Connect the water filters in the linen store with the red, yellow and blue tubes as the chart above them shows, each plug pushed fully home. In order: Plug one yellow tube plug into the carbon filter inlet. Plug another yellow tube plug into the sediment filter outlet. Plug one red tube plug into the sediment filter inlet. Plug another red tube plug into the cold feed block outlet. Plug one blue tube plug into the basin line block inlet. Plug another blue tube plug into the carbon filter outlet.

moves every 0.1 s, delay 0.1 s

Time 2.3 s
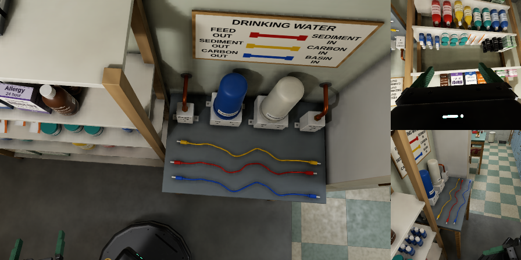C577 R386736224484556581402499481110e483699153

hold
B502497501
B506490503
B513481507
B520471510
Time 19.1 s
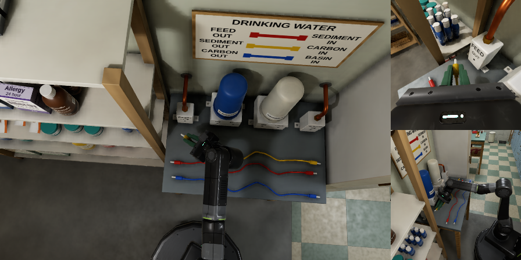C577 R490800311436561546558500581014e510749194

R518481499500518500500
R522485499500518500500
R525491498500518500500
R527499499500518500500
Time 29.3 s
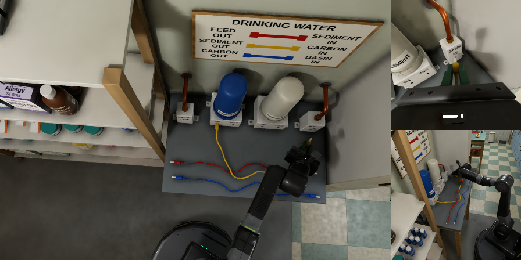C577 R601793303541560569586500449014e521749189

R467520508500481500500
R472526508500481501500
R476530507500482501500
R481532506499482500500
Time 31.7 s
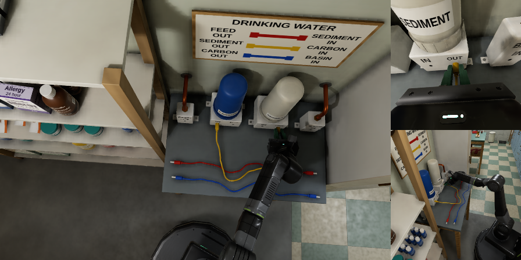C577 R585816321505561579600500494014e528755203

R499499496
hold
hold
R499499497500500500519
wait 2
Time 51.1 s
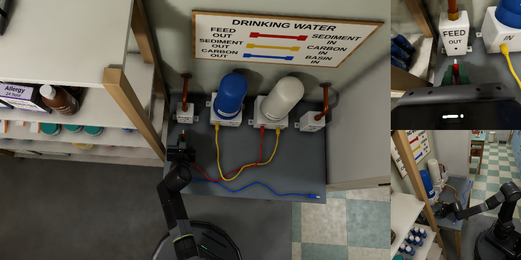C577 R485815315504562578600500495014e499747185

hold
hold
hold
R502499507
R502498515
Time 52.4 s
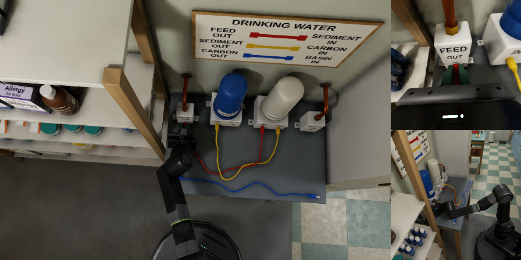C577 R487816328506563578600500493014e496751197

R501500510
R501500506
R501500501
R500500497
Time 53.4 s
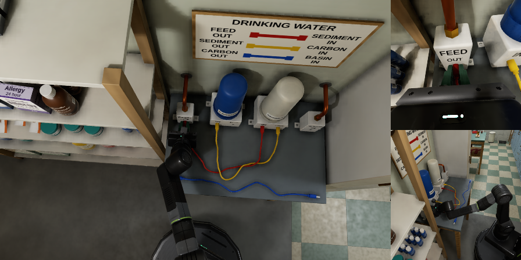C577 R487816329506562578600500493014e496751197

hold
R500499497
hold
R502495496500501500500
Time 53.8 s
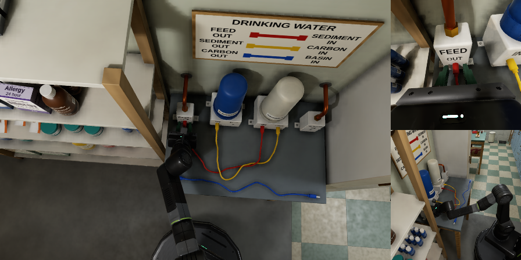C577 R487816329506562578600500493034e496751197

R507488491500502500500
R516482483500506500500
R530481476500512501500
R540483472500516500500
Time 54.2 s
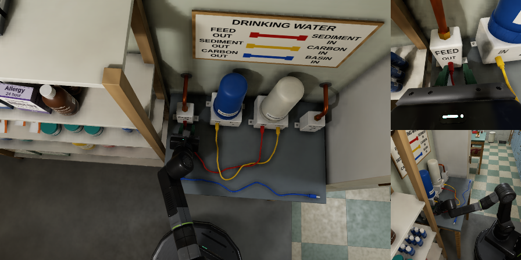C577 R492811324511562578599500486034e498749193

R545486471500517500500
R547490471500518500500
R549492471500518500500
R550494472500518500500
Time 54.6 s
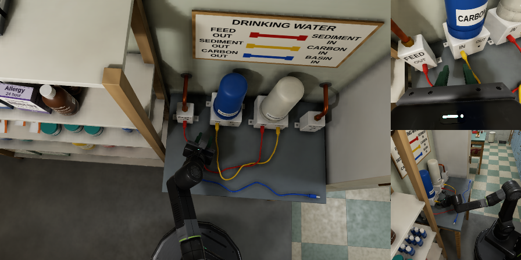C577 R511805311530562572592501461034e502746182

R550495472500518499500
R549496472500518499500
R549498472500518500500
R550498473500518500500
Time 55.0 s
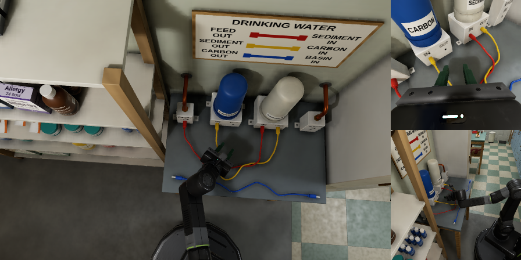C577 R535803298550562561577501436034e506745174

R550499473500518500500
R549500472500518500500
R549500472499518499500
R549501473499518499500
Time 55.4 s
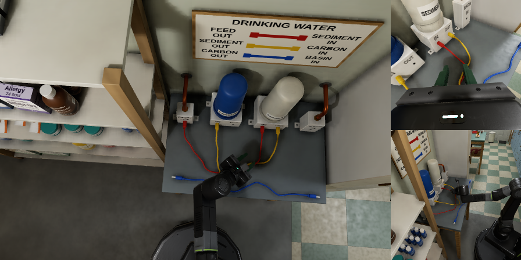C577 R557803286564562545557500418034e507745172

R549502473500518500500
R549502472500518500500
R549502472500518500500
R548503473500518499500
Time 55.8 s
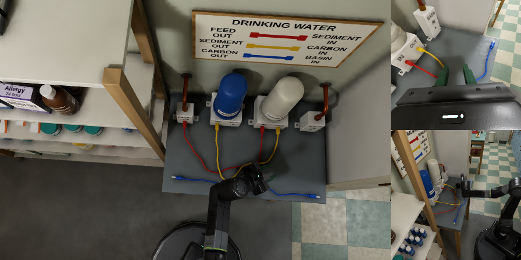C577 R578804274573562527534501406034e510745174

R548504474499518499500
R548505474499518500500
R548506473500518500500
R546507474500517499500
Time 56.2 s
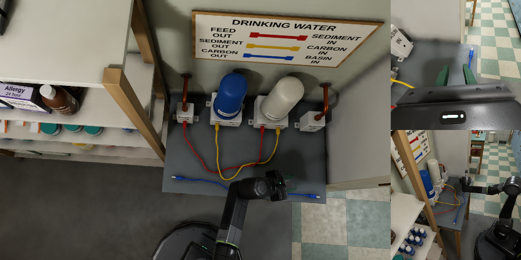C577 R596806265578563509511500401034e513746179

R544509475500517499500
R537510480500514500500
R525511486500509500500
R513508493500504500500
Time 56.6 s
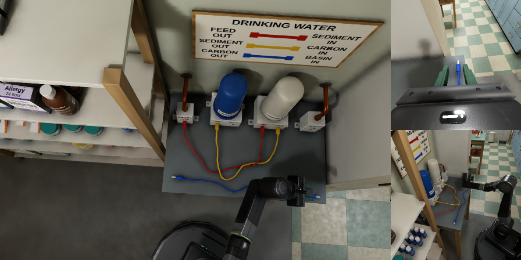C577 R613810255578563492489500401034e519748186

R505503497
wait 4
R499500500
hold
hold
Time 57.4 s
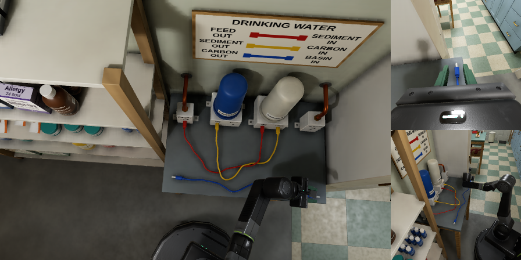C577 R615812254577562490487500401034e521748188

R499499499
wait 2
R501507499500501499500
R504515499
R506521499
R506522498
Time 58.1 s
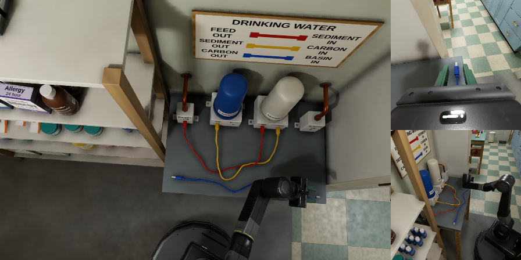C577 R616815254578562489486500401034e522749189

R505520498
R503514499
R501507499
hold
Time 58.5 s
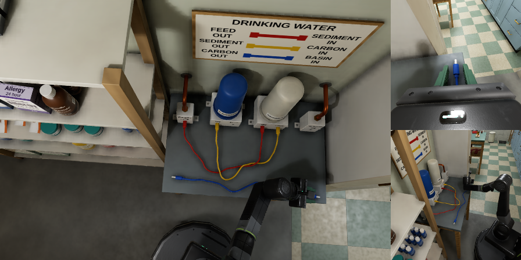C577 R618823254578562489486500401034e525750192

hold
R500499499500500500466
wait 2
R499499500
hold
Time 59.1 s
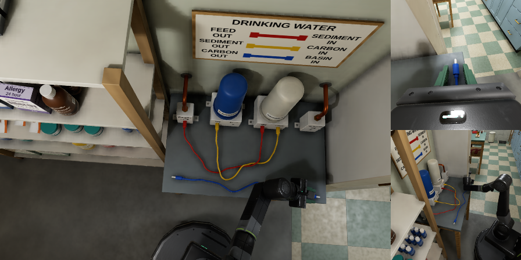C577 R619824254578562489486500401034e525750193

hold
hold
hold
R500491504500498500500
R500483510500495500500
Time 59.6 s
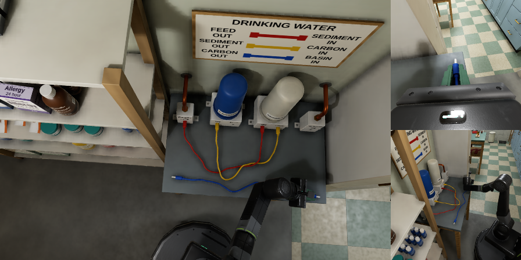C577 R619824254578562490487500401014e525750193

R500480513500489500500
R501481515500484500500
R501481516500482500500
R501483517500481500500
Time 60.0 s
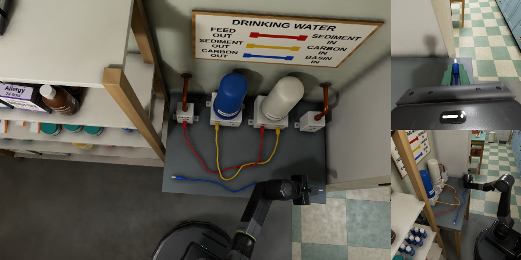C577 R619816260578562504505500400014e523749190

R500483518501481500500
R500484520501481500500
R500485521500481500500
R500487521500481500500
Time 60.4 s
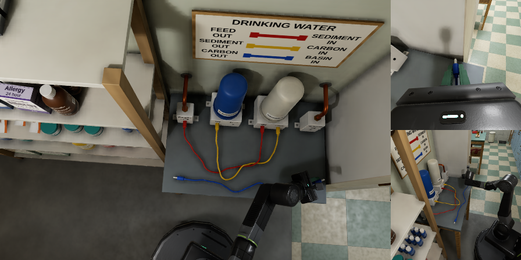C577 R619809269574562526533500406014e522748185

R500488522500481500500
R500490523500481500500
R500492524500481500500
R499494524500481500500
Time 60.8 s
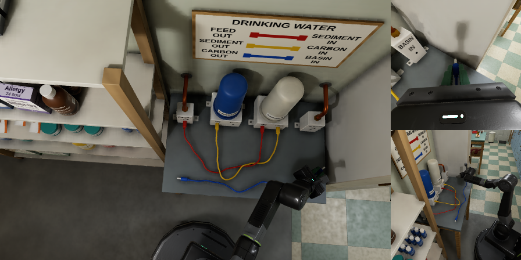C577 R620804279564562545558500419014e522748185

R499496524500481500500
R499499523500481500500
R499502523500481500500
R498504523500481500500
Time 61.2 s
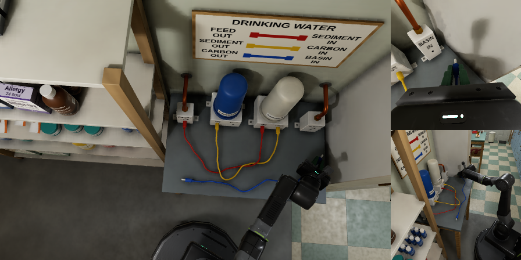C577 R620803289549562561578500438014e526749189

R498506522500481500500
R498509521501481500500
R497512519501480500500
R497514516500481500500
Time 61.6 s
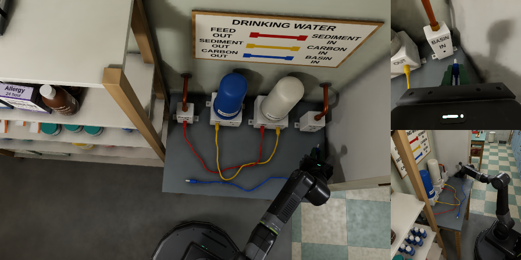C577 R619807299529562573593500462014e533752195

R497516513500482500500
R497517510500483500500
R497515506500487500500
R498511504500492500500
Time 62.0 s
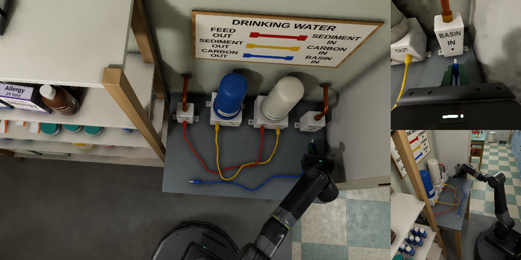C577 R618814305510562578599500488014e541757200

R498506502
R499501500500499500500
hold
hold
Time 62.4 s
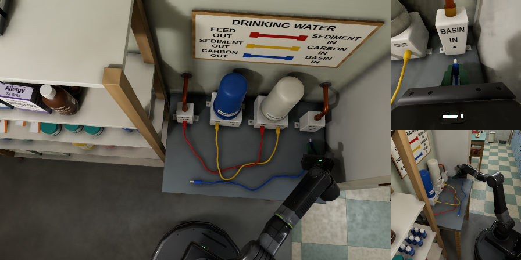C577 R618817306506562578600500493014e544759202

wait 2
R500498510
R501497520501499500500
R501498523
R501498520
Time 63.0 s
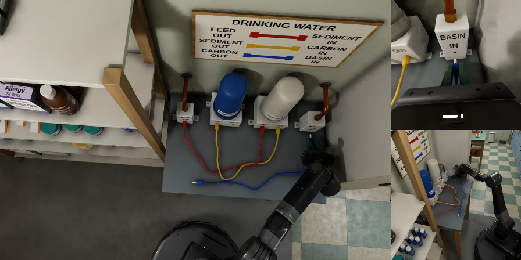C577 R618816312505562579600501493014e545761205

R500498517
R500499514
R500500515
R501500514
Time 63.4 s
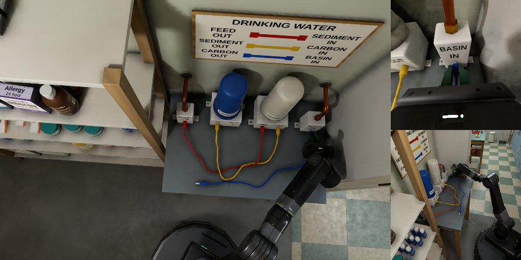C577 R619816318505561579600500493014e547764210

R500500510
hold
R500500501
R499500496
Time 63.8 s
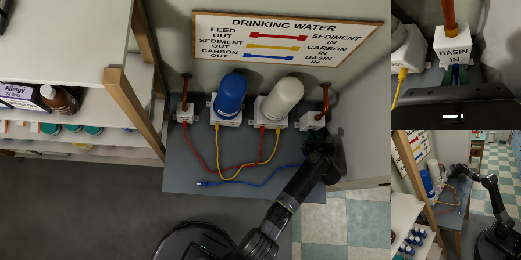C577 R619816320505562578600501494014e548765211

R499500496
R499500496
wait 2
R499500497499500500520
hold
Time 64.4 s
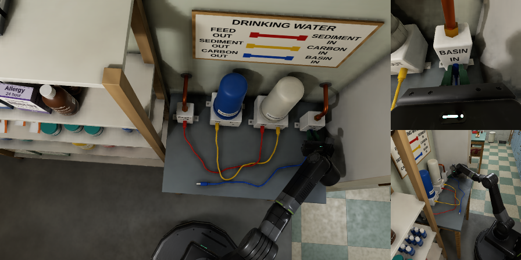C577 R619816320505561579600500493014e547764211

hold
hold
R499499498
hold
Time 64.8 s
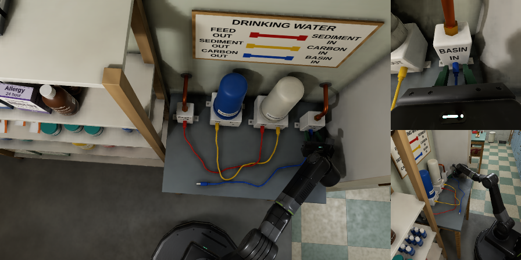C577 R619816319505561579600500493034e547764210

R497495496500499500500
R493487492500497500500
R483481486500493499500
R471480481500487500500
